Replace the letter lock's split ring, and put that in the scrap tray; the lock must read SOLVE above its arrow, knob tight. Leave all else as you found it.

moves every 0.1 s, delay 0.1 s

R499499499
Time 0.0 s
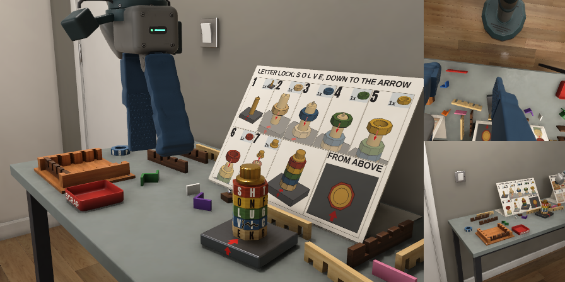C513 R479529378500600500456500590090e422395345

B501503498
B502511495
R499499501 B504522489
B507532484
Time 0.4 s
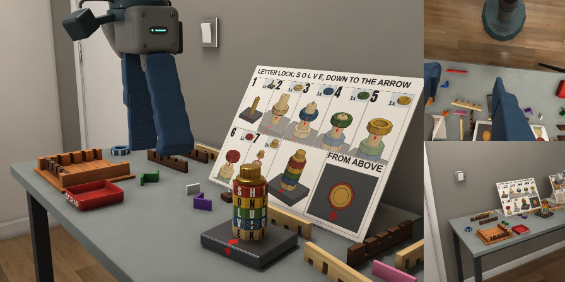C513 R479529379500600501457499590090e422395347

B509542479
B511550475
B512557472
B513561470
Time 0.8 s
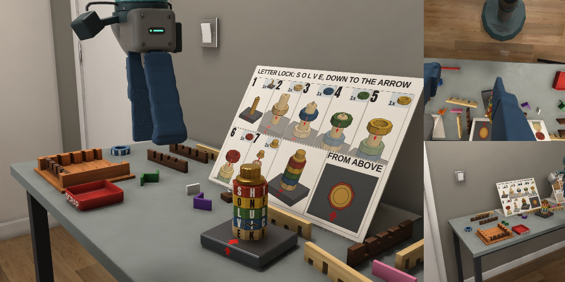C513 R478529392500600501463499593090e420395361

B514564468
B515565467
B515565468
B514562470
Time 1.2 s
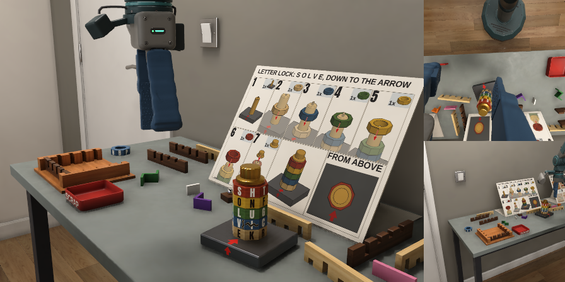C513 R478529409500600501472499596090e417395384

B512556472
B510549475
B509541479
B507532484
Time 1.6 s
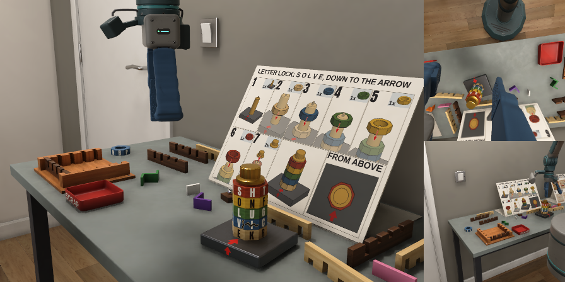C513 R479529424500600500480500598090e417395404

B505522489
B502511495
hold
hold
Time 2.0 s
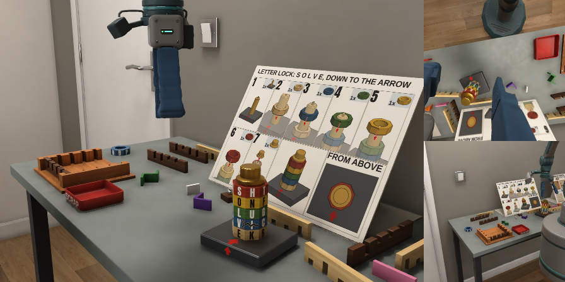C513 R480529429500600500483500599090e417395413

hold
hold
R509502499500493500500
R520506497500486500495
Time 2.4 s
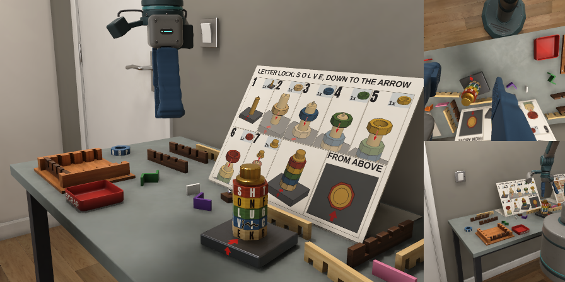C513 R481529429500600500482500598090e417395413

R532510496500479500500
R539511496500474500491
R541512496500472500500
R539512496500473499500
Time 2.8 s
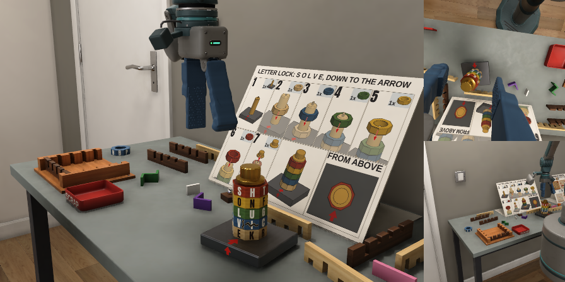C513 R496534427499600500450499586081e428401413

R530509496500479499500
R520505498500486499500
R509501499500493499500
R502500500499498499503
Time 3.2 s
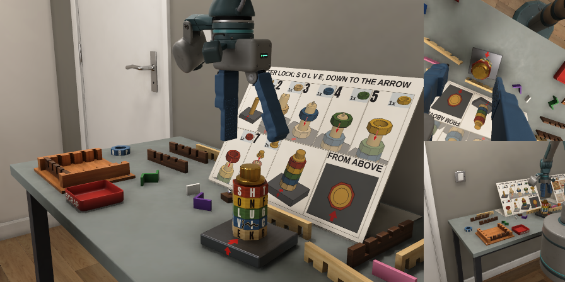C513 R508538426499600501428499569081e438409413

hold
hold
R499498499500500500496
hold
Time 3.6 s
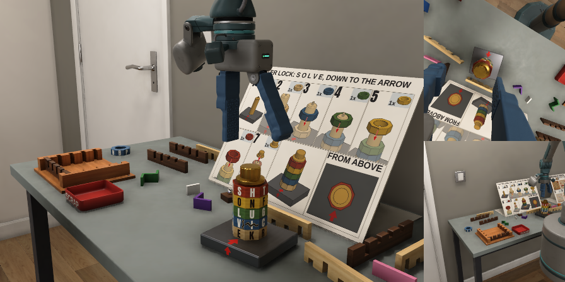C513 R508538426500600500427500569084e438409414

hold
R499499500
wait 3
R499498500
R498498500
R498498500
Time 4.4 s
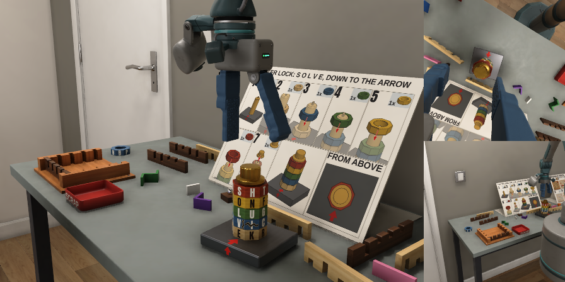C513 R508538426500600500427500568080e438409414

hold
hold
R502505497500500500482
R505512494501500500464
R507519492
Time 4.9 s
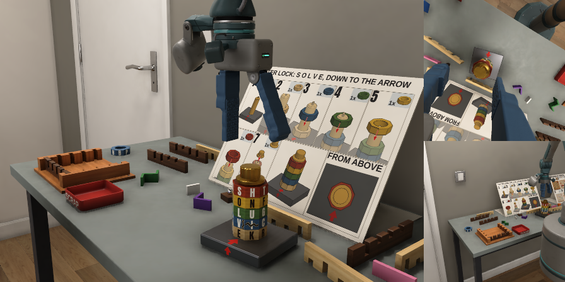C513 R508539425500600500427500568080e439410413

R506522492
R503520496500500499500
R501516499500500499494
R499511499
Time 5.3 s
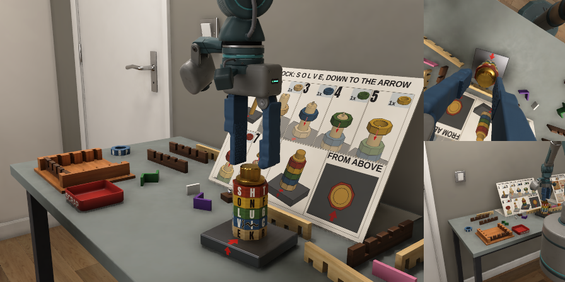C513 R511548423500600501427499569044e444415412

R500508499
hold
R499501500
hold
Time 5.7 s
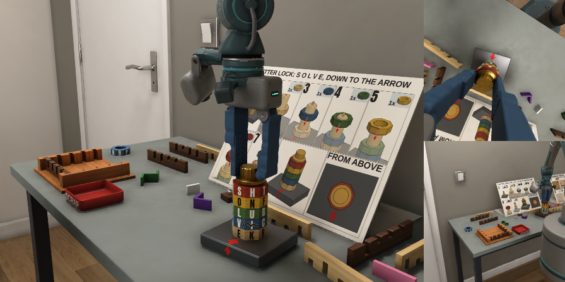C513 R511551422500600501427500569038e446417413

hold
R500498499
R500496499
hold
R499497499500500500462
hold
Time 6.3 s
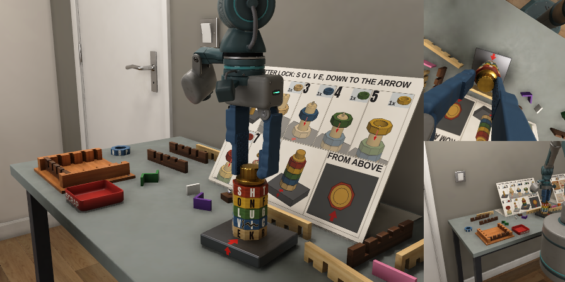C513 R511551422500600501427500569038e446417412

hold
hold
R499499500500498499500
R498499499500488499500
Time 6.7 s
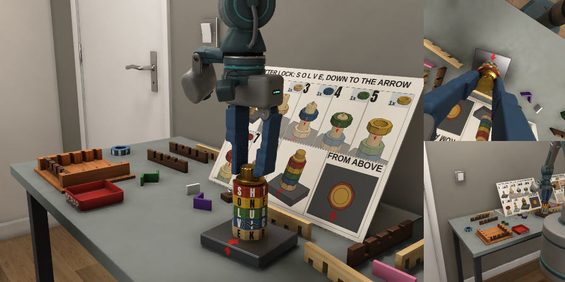C513 R511551422500600501427499569031e446417412

R497500497499477500500
R497500497499472500500
R497500497499474500500
R498500498499484500500
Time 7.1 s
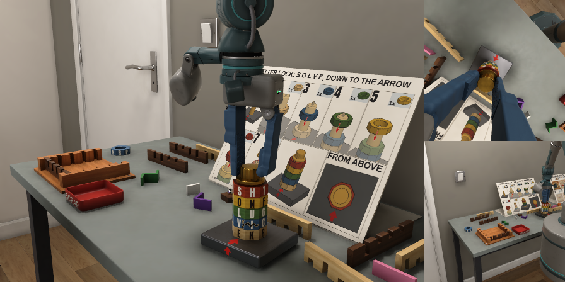C513 R511551421500600501411500546031e446417412

R499500499499494500500
hold
R499500500
R499500500500498500500
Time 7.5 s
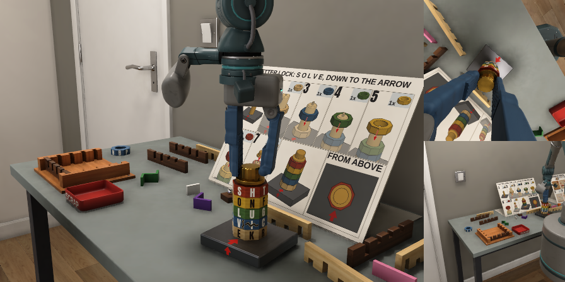C513 R511551421500600500406500533031e446417412

R499499498500487500500
R499499497500474500500
R499499495500464500500
R500499495500458500500
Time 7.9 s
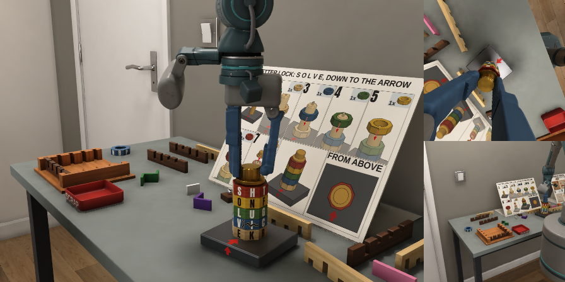C513 R510551420500600501401500513031e446417411

R501499495500456500500
R502499495500456500500
R502499495499456500500
R503499496499457499500
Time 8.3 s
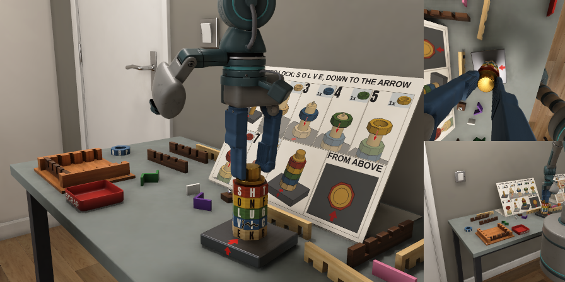C513 R511551417499600501413500451031e446417410

R503499497500461499500
R503499498500468499514
R501499499500482499511
R500499500500494499500
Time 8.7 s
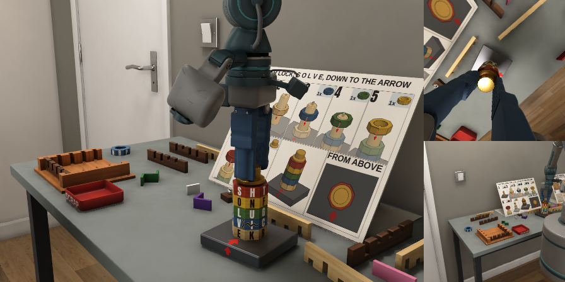C513 R513551416499600500454500411031e447417409

hold
R499498500500503500500
R496498500500516500500
R493498500500530500500
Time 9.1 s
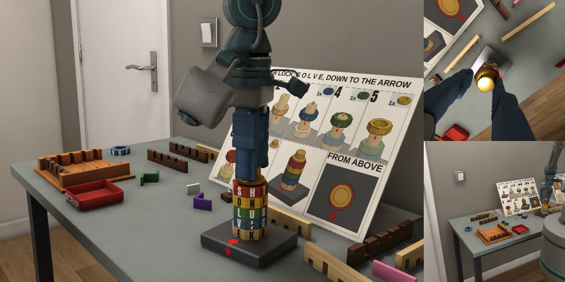C513 R513551416500600500458500409042e447417409

R492498503500541500500
R493498506500548500500
R495499507500551500500
R496499508500552500500
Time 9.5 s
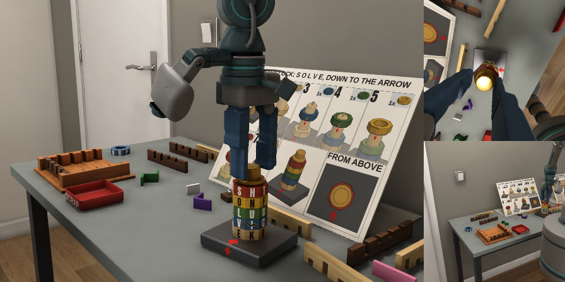C513 R510550417500600501415500447042e446416410

R498498509500551500500
R499498509500551499500
R501499508500551499500
R503499507500551500500
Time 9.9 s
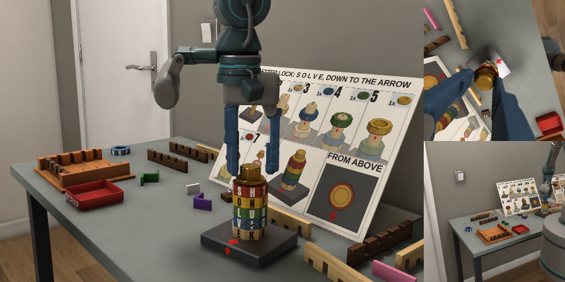C513 R510550420500600500402500521042e445416412

R505499507500551500500
R505499506500551500500
R505499504500551499500
R507499503500552499500
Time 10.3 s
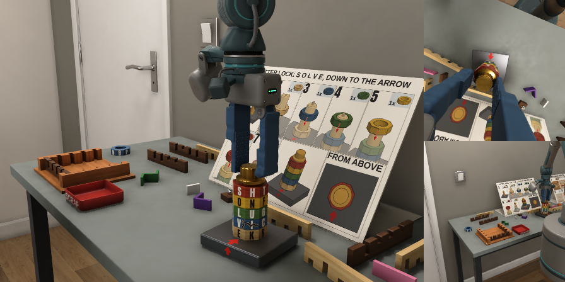C513 R512550423500600500445500584042e446417413

R507499501500552499500
R508499499500551499500
R507498498500551499500
R507498497500551499500
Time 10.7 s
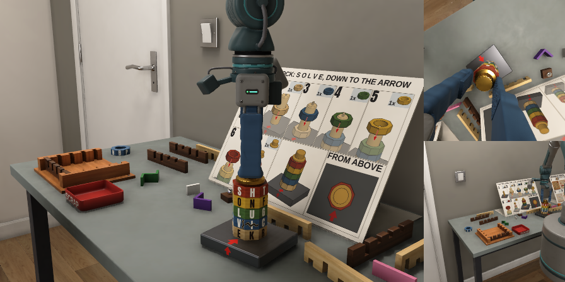C513 R515550424500600499520501598042e448419414

R506499495500551499500
R505499493500551499500
R503499492500551499500
R502498492500551499500
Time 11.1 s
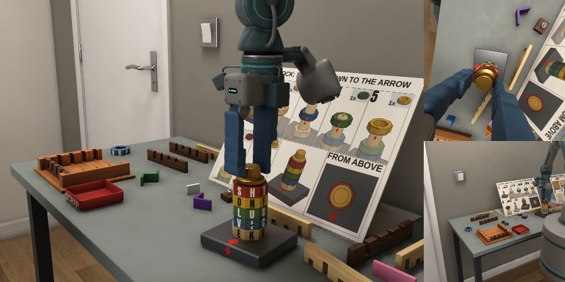C513 R518550422500600500583500556042e449421412

R500499492500551499500
R499499492499551500500
R497499492499551500500
R496498492500550499500
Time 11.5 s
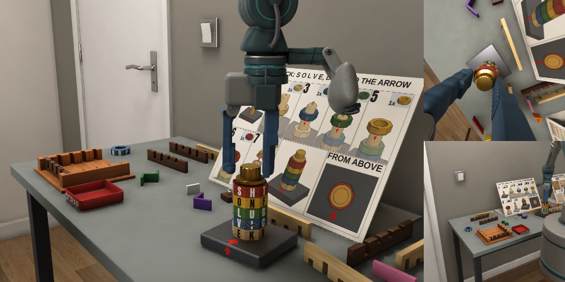C513 R519550418500600500598500482042e450421411

R494499495500545499500
R493499498500536500460
R495500500499521500460
R497499500499507500460
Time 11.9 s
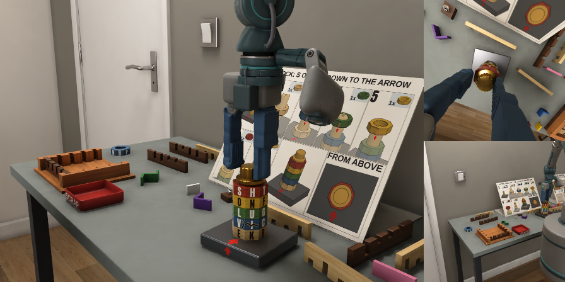C513 R517550416500600500566500425042e449419409

R498499500500500500464
hold
hold
R499499500500497501500
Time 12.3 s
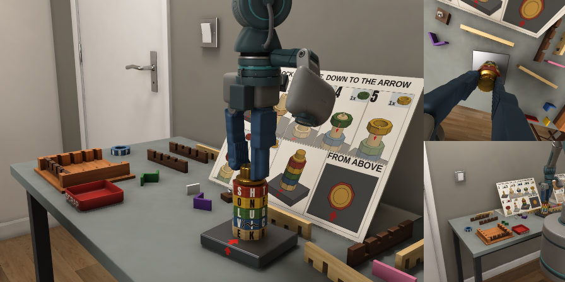C513 R517551416500600500561500421031e448419409

R500499501500485501500
R501499503500470501500
R502499505501459501500
R501499506501452501500
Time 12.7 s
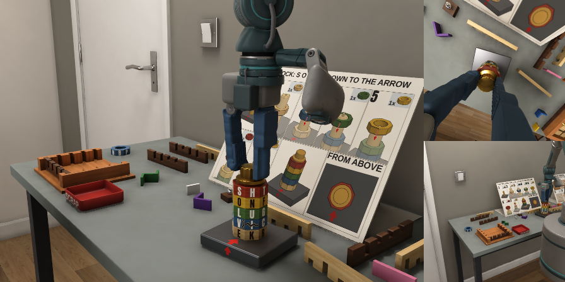C513 R517551417500600499578500437031e449420410

R500499507501449500500
R499499507501449501500
R498499507501449501500
R497499506501449501500
